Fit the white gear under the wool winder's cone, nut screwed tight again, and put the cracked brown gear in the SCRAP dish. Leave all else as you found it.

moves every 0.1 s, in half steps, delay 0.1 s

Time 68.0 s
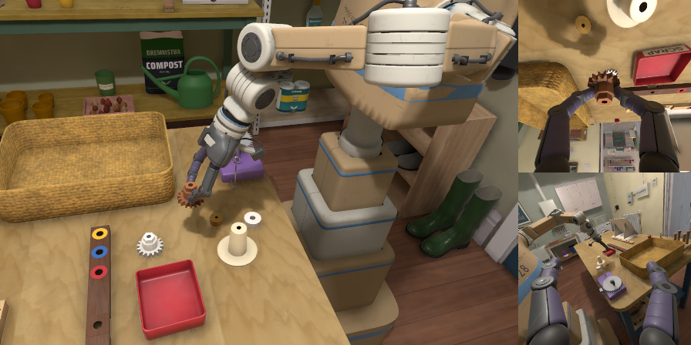C539 R493572534483507402407533518126t500426646i500574647e554533617 L476625382458590490525500403024t500520645i500479646e548541362

L495522398498478501500
L496522400499478502500
L495526404501478502500
L494532410500482500500
L495536435498490501500
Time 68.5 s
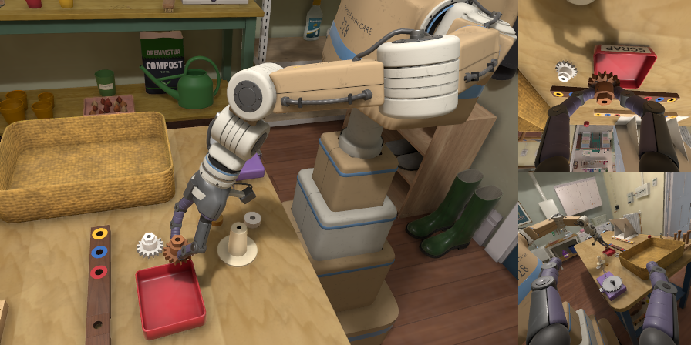C539 R493572534483507402407533518126t500426646i500574647e554533617 L474633355461590481543500410024t500520645i500479646e551548358

L496532462
L497518482
hold
hold
hold
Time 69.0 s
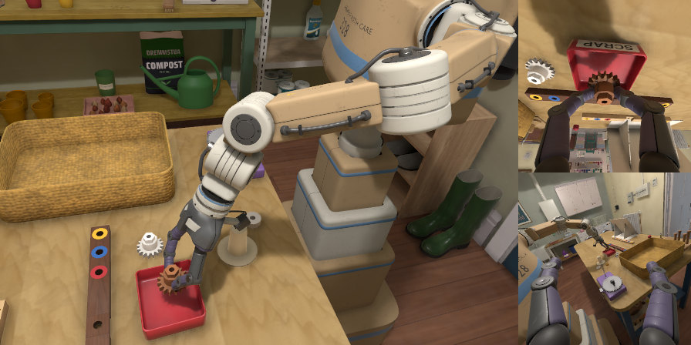C539 R493572534483507402407533518126t500426646i500574647e554533617 L473638350461590480544500410024t500520645i500479646e550551358

hold
hold
L502516501
L502536501
L502542499
L504540499e487520512
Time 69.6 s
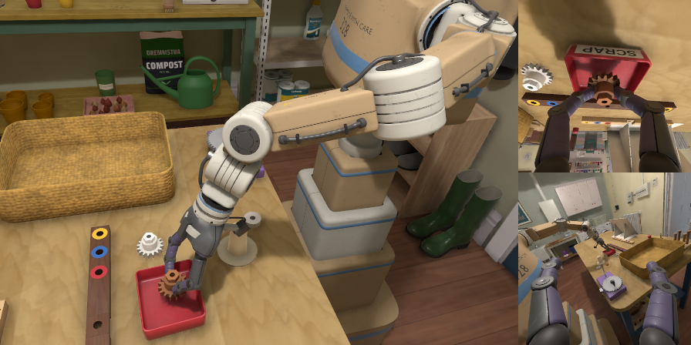C539 R493572534483507402407533518126t500426646i500574647e554533617 L473644350461590480544500410024t500520645i500479646e549555359

L504530499e490518509
L502518501e495516505
L504512499e495510505
L502506499
hold
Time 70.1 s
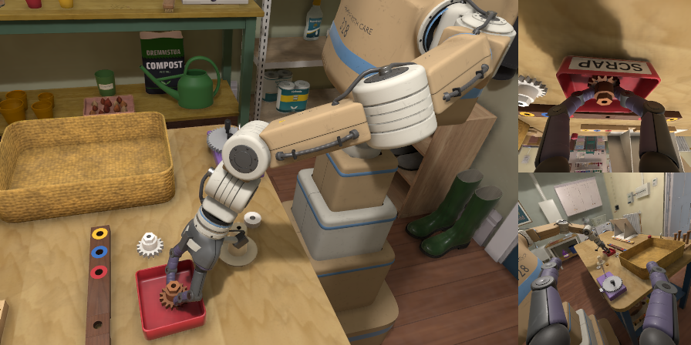C539 R493572534483507402407533518126t500426646i500574647e554533617 L473650350461590480544500410024t500520645i500479646e548558360

L504500499
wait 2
Lt500491497i500514496
L502498499t500497499i500505499
Lt500501500i500499500
Lt500503500i500497500
Lt500505500i500495500
Lt500507500i500494500
